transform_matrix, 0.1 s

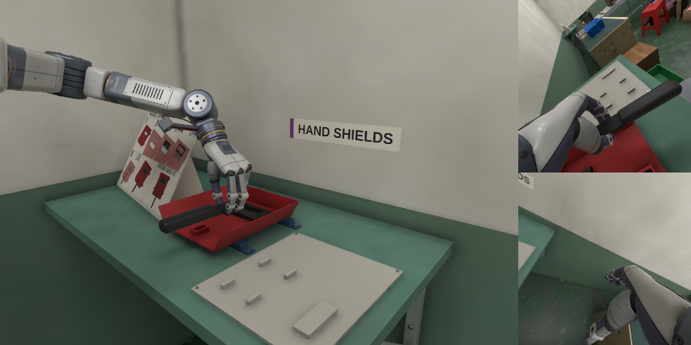R 540 -326 350, 0 0 -100, 100 0 0, 96, tips 15 -12 123, 21 106 124, 4 106 125, -13 107 122, -28 104 102. L 486 256 103, -4 -1 -100, -31 95 1, 23, tips 15 -28 124, 23 -66 125, 6 -66 125, -10 -42 56, -22 -41 51. Base. Camera 250 -384 363, 43 86 -27, 89 -45 -1
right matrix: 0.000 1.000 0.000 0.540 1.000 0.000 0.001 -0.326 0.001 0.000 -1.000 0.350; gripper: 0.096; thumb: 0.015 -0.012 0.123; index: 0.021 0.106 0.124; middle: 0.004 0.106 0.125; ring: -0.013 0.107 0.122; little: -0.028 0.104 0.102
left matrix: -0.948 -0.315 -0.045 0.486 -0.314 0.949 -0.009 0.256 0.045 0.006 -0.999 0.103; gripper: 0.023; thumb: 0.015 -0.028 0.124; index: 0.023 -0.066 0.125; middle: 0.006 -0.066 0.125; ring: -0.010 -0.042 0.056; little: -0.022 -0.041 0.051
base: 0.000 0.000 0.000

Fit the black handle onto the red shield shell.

right matrix: 0.000 1.000 0.000 0.541 1.000 0.000 0.000 -0.326 0.000 0.000 -1.000 0.350
left matrix: -0.942 -0.331 -0.062 0.454 -0.331 0.944 -0.012 0.296 0.062 0.009 -0.998 0.093; gripper: 0.008; thumb: 0.016 -0.049 0.118; index: 0.022 -0.053 0.122; middle: 0.005 -0.056 0.121; ring: -0.010 -0.042 0.057; little: -0.021 -0.041 0.051
